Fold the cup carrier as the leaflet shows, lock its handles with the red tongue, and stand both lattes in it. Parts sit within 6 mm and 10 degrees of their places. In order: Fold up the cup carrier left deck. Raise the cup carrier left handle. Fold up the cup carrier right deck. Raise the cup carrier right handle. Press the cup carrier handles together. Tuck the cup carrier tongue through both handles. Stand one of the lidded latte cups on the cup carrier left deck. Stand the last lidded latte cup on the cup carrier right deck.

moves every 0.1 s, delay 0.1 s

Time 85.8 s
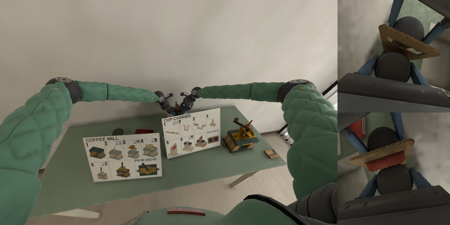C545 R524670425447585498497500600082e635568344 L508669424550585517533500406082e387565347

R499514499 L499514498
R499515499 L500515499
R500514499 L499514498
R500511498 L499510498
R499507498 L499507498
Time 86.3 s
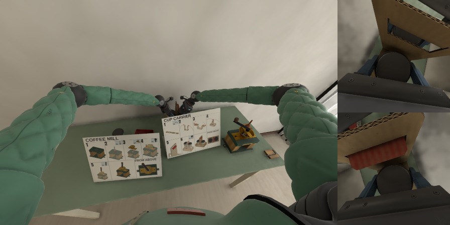C545 R524678425447585498497500600082e633573344 L508678423550585517533500406082e389570347

R499503499 L499504498
R500500499
hold
hold
R499500499499500499528 L499499499500500500528
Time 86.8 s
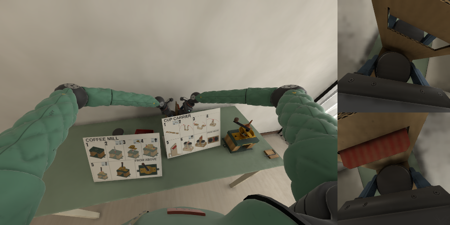C545 R524680425447585498497500600082e632575345 L508680424550585517533500406082e390572347

Re490503506
hold
hold
hold
R500497498
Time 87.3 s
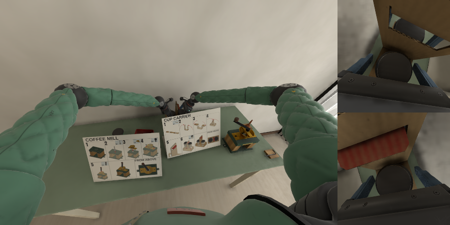C545 R524680425447585498497501600110e631573345 L508680424550585517533500406110e390572347

L499497498
R503493499 L496493497
R506487499 L493487496
R510481499 L490481495
R512477499 L488477493
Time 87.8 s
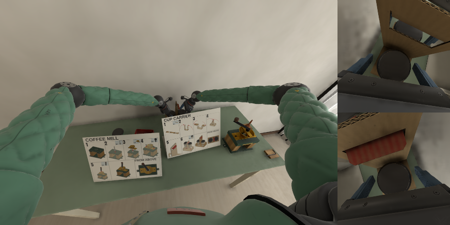C545 R526677425448585498497501600110e633572344 L506677423550585517533500406110e388570347

R515471500 L484471493
R518468500 L482468492e487487496
R518468500 L482468492
R518467501 L482468493
R515474500 L484474494
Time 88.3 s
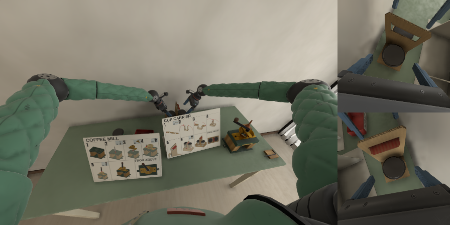C545 R535662426448585498497500600110e641565339 L497662420550585518533500406110e377559344

R511479499 L488479495
R505488499 L493488497
hold
R500499499
hold
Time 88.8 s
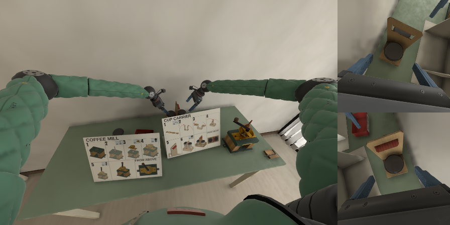C545 R540655426448585498496501600110e646562336 L493655419550585517533500406110e371555341

hold
hold
R499497498 L499497497
R499497498 L499497497
hold
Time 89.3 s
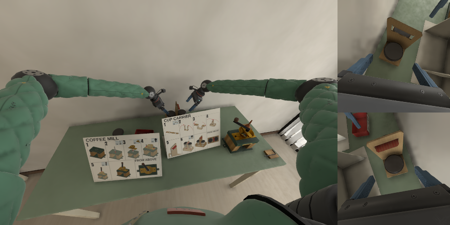C545 R540655426448585498496501600110e646562336 L493655418550585517533500406110e371554341

hold
hold
hold
hold
hold
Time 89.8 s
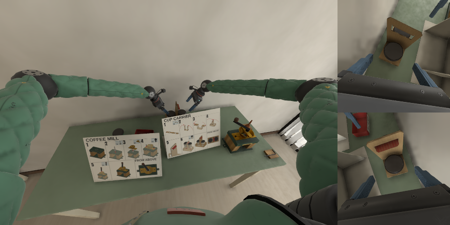C545 R540655426448585498496501600110e646562336 L493655418550585517533500406110e371554341

hold
hold
hold
hold
hold
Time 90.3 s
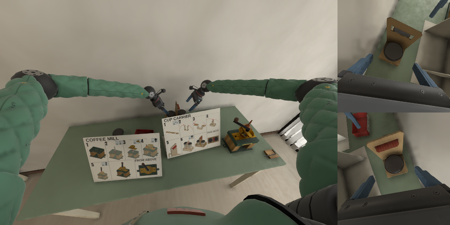C545 R540655426448585498496501600110e646562336 L493655418550585517533500406110e371554341

done
